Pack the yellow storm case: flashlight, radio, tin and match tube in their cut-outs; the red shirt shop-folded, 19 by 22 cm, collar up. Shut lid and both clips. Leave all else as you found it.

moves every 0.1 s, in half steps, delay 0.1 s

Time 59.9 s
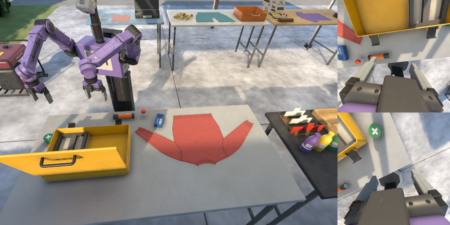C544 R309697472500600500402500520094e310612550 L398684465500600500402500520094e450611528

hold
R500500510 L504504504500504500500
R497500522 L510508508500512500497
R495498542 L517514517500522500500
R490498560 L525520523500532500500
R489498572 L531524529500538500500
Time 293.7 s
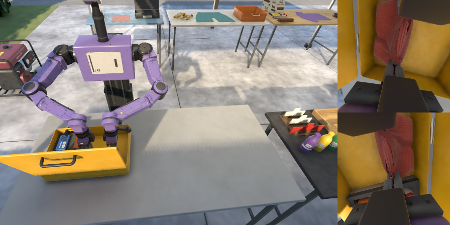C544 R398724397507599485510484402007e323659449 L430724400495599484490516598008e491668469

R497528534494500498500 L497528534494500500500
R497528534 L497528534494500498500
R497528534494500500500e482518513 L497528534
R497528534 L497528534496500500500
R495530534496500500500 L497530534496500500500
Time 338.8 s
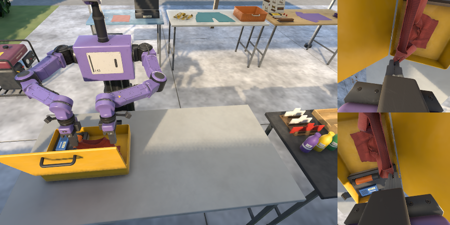C544 R394686382502598480510479403002e327640445 L438686387503598480489520597003e489648462

hold
hold
hold
hold
hold
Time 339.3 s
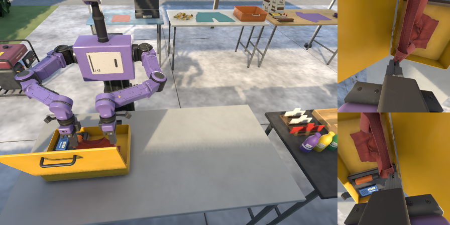C544 R394686382502598479510479403002e327640446 L438686387503598480489521597003e489648462

hold
hold
hold
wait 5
R502500500502506498500 L500500500500494502500
R504502500502512496500 L498502500500488506500
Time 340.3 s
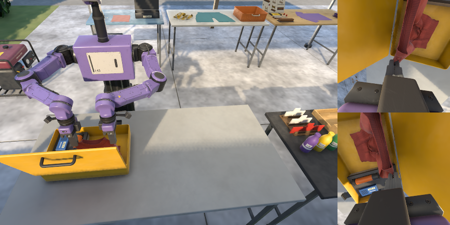C544 R394686382502598479510479403002e327640445 L438686387503598480489521597003e489648462

R504504500502520492500 L496504500500480508500
R506506500502526490500e502508500 L496506500500474512500
R504506500502530488500 L494506500502470512500
R506506500504530488500 L494506498502470512500e500506502
R504508500504530488500 L494506498502470512500
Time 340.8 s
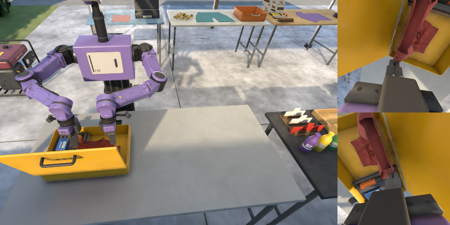C544 R395687382505598481495481402002e327641445 L438687387500598480475519595003e489648463

R506508500504530488500 L494508498502470512500
R506508500504532488500 L494508500502468512500
R506506500504532488500 L494508500502468512500
R506506500504532488500 L494506500501468514500e504508502
R506506500504530488500 L494506498503470514500
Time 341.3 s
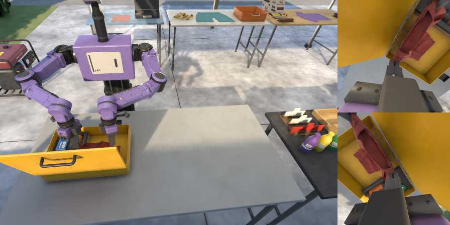C544 R396689382509598482474485405002e327641446 L436689386496598481454515588003e489648463

R506506500506530488500 L494506498504470512500
R506506500506530488500e500510500 L496506498504470512500
R506506498506532490500 L496506500504468512500
R506508500506530490500 L496506500504468512500
R506504500506526490500 L494506500504474510500
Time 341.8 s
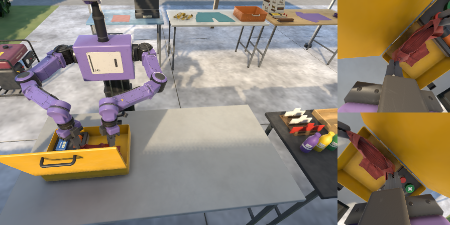C544 R397690382513598484450493414002e326642446 L435690386491598482433508574003e490649463

R504504500504522492500 L496504498502480508500e498510500
R502502500 L498502500502488506500
hold
L500500500
hold
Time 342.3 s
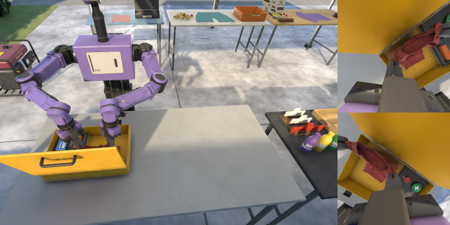C544 R398691382516598485438498422002e326642446 L434691386488598482423502564003e490651463

hold
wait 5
R502500506500498500500 L500502506500502498500
R506502512500496500500 L502502512500504498500
R507506520500492500500 L501506520500508498500
R511508524500488502500 L503506526500510498500
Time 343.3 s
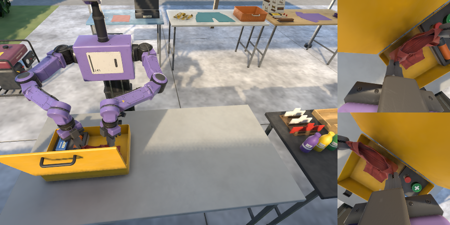C544 R398691383516598485439498421002e326642446 L434691386488598482424502564003e490651463

R511510528500486502500 L503508528500512498500
R511510528500486502500 L503508528500514498500
R511510528500486502500 L503510528500514498500
R511512528500486502500 L501510528500516498500
R511512530500486504500 L501512528500516498500
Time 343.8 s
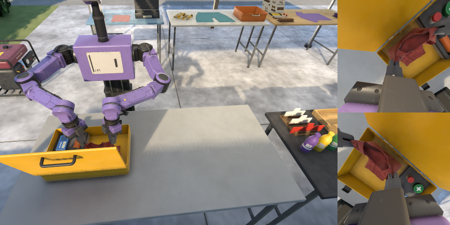C544 R400693388516598486446497416002e325643446 L435693392488598483429504571003e495652465

R509514530500484504500 L501512528500516498500
R507514528498484504500e492512504 L501514528500514498500e516514511
R505514528498484502500e492514504 L499514528500516496500e514516510
R505516528498484502500e494514502 L499514526500516496500
R505516528500484502500e492512504 L499516526500518496500
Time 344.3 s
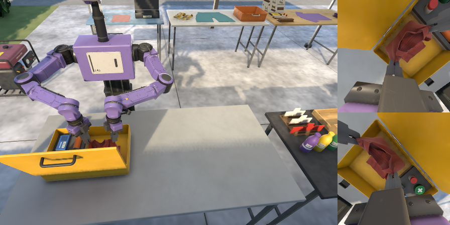C544 R402696393515598487455495411002e323645447 L435696397488598484437505578003e498654467

R503518528500482504500 L499516528500518496500
R503516528500482504500 L499518528500518496500
R503518526498482504500 L499518528498518496500
R503518526498482504500 L499518526498516496500
R501516522498484504500 L499514522500514496500
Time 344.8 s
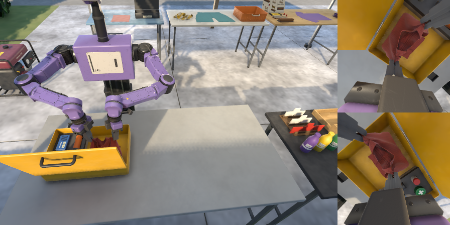C544 R403699399515598488467493406002e322647447 L435699403489598485448507585003e501656469

R501512518500488502500 L499512518500512498500
R500508512500494502500 L500508512500508498500
hold
hold
hold
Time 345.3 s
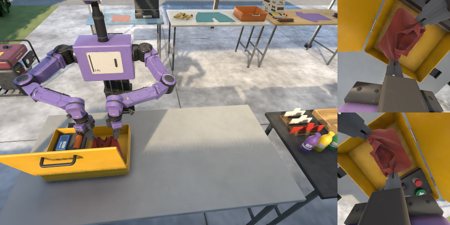C544 R403702403514598488476492403002e321647448 L435702407490598485456509589003e503657471

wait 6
R500498504500498500500 L498498502500502500500
R500496506500496500500 L498496506
R500494512500494500500 L498492512500504500500
R498492514500494500500 L499492516500506500500
R497492518500494502500 L499490518500508498500e506502504
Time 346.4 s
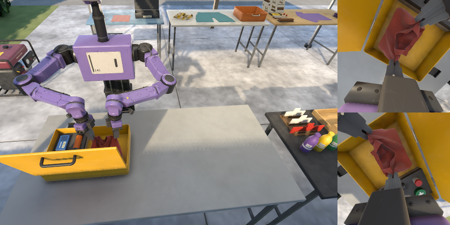C544 R403702404514598488478492403002e321647448 L434701408489598485457509590003e503657471

R497492518500494502500 L499490518502508498500
R499492518500492502500 L497490518502508498500
R499492516500492500500 L497490516502506500500
R499492514502494500500 L499492514500506500500
R498494512502496500500 L500492512
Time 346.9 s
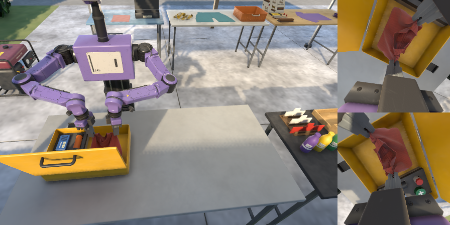C544 R403700408513598489483491402002e319646448 L434699411490599487462508592003e504657471

Re496504502 L500496508500504500500
R500498504500498500500
hold
R500500500
hold
hold
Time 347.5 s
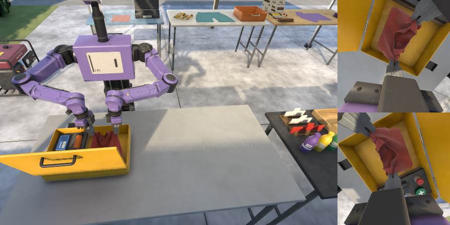C544 R403700409514599490484492402002e318646448 L434699413489599487464508593003e505656472

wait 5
R500502506500498500500 L500502506
R500506512500496500500 L498506512502504500500
R499512522502494502500 L495510522502506498500
R499516528502492502500 L495514528502508498500
R501518532504490502500 L495518532502510498500
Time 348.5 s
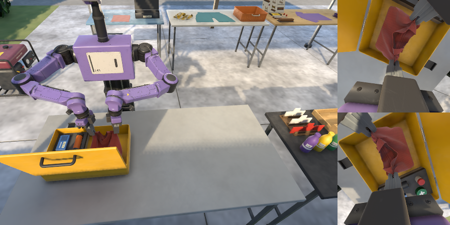C544 R403701411513599491487492401002e318647449 L434700415489599488466508594003e505657472

R501520530502490500500 L495520532504510500500e508516510
R501522530504490500500 L495520530504510500500
R501524528502492500500e496516504 L493522528504510500500
R499524526502492502500e496518504 L493524526502508500500
R499526526502490502500 L493528526502508500500
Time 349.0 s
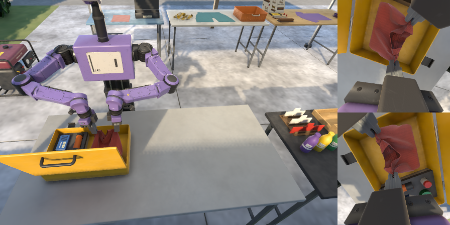C544 R403706418513599493494494400002e317648449 L432704421489599491473506596003e507659474

R499526524502490502500 L495528524502508500500
R501528524504490500500 L495530522502510500500
R501530520504492500500 L495530522504510500500
R499532518504490500500 L495532520504510498500
R499532518504490502500 L497532518504510498500e498520508
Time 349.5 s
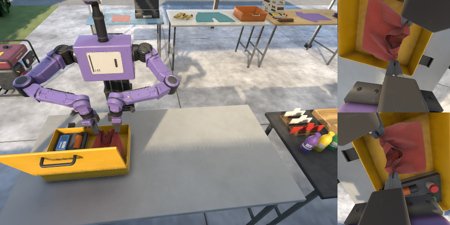C544 R403711422513599496500496400002e316652450 L431710425488599493479504598003e507662475

R499532516504490500500 L497532518504510500500
R499532516504490500500e502522504 L497534516504510500500
R498532514504490500500e500526506 L497534516504510500500
R498528512504492500500 L498530512504508500500
R498522508504494500500 L498522510504508500500
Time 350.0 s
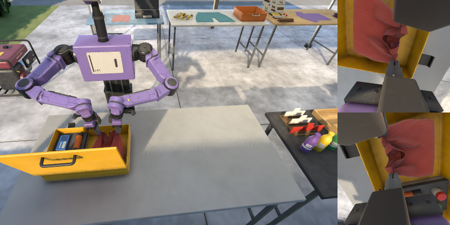C544 R403718426512599500508499400002e316656451 L431718429489599497487501599003e507666477

R500514506502496500500
R500506504 L500506504
hold
hold
hold
hold
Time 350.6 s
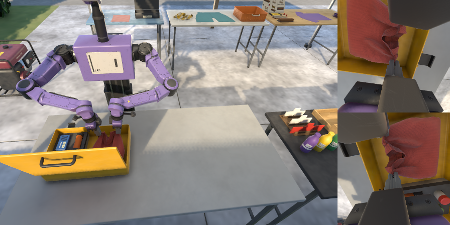C544 R402721427512599502510500401002e316657451 L430720430489599499489500599003e507667477

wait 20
R500504502500500502500 L500504502
R498510504502500502500 L500510504502500500500
R498516506502500504500 L502518506504500498500
R496520506504500504500 L504522506504500496500
R494522508504500504500 L504524506504500496500
R492524508504500504500 L504524506504500496500
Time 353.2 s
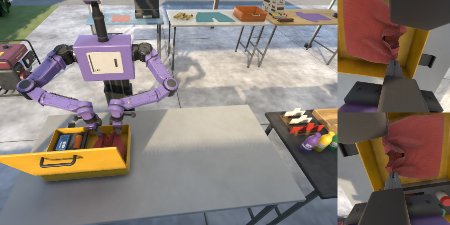C544 R402723427510599503510502401002e317658451 L431722431489599501489498599003e506668477

R490524508504500504500 L504524506504500496500
R490522506504500504500 L504522508504500496500e494512502
R488520504504500504500 L504522506504500496500e492514502
R486520503504500504500 L504520506504500496500
R482518503504500504500 L504520504504500496500
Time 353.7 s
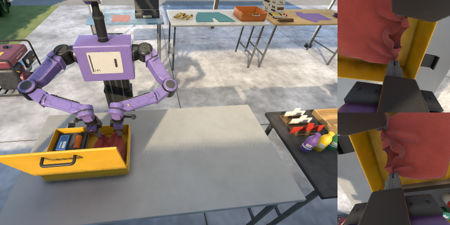C544 R400728429507600506510505401002e317659451 L432727432492600504489496599003e505670477

R480518503504500506500 L506518504506500496500
R480518503504498506500 L506518504506500496500
R480518501504498506500e498510504 L506518504506500496500
R480518501504500504500 L504518504504500496500
R480518501504500504500 L504520504504502496500
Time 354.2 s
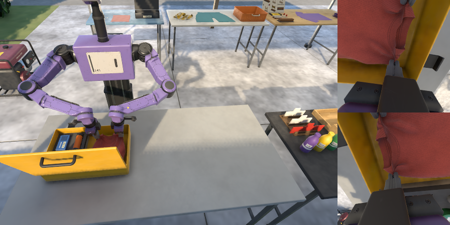C544 R396732429504600508510508401002e317660452 L433731433495600508489492599003e504671477

R480518501504500504500 L504520504504502496500
R482520501504500506500 L504520502504500496500
R484520501 L502520502504500496500
R486522501502500504500 L502522502
R486522501502498504500 L502524502504500498500e490514502
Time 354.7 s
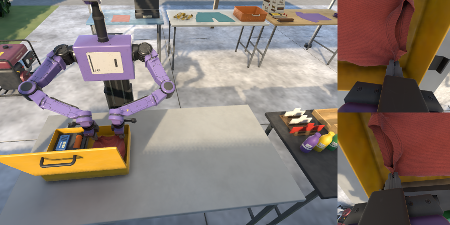C544 R392736429500599511510511401002e316661453 L433736434498599511489489599003e502672477

R488524502504498502500 L502524502
R492524500 L500524502504500498500
R494524500504500500500 L500524500
R496522500 L500522500
R498518500 L500518500502500500500
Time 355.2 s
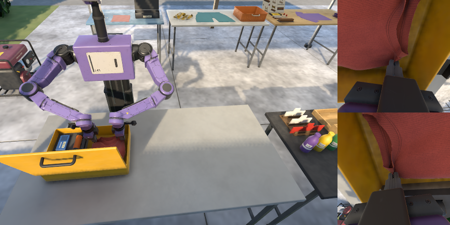C544 R390741430499599513511513401002e316663453 L434741434499599513489487599003e500674477

Re502512504
hold
L500502500
hold
hold
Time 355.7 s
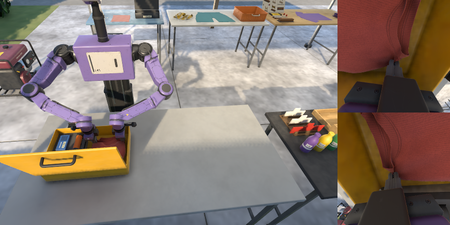C544 R390743429499599514511514402002e316665454 L434743434499599514489486598003e500675477

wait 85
R500504500 L500504500
R500508500500500500505 L500506500500500500505
R500508502 L500508502
R500504506500500500507 L500504506500500500506
R500502508 L500502508
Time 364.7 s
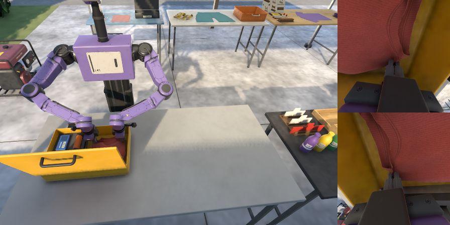C544 R390744429498599514511514402005e317665454 L434744434499599514489486598006e500675477

R498500508500500500506 L500500508500500500506
R498500508 L498500508
R498500508500502500506 L498500508500500500506
L498500508
R500500506 L500500506e504508508
